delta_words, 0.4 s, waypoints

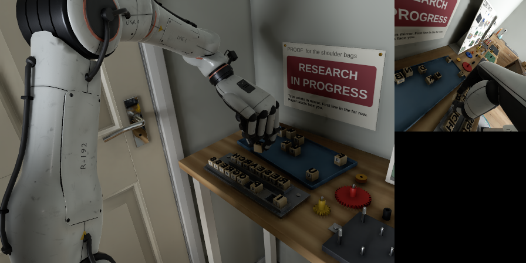R 104 414 709, 0 100 2, 78 1 -63, 8, tips 22 46 176, 22 86 178, 10 64 89, -15 61 80, -31 60 72. Camera 494, -7 45 89, 99 15 0

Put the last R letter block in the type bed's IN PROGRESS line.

R left 18 down 2 near 40 tipnear 1 cw 41 tipleft 1 close 8t501511497i501490497m500499500r500500500l501499501
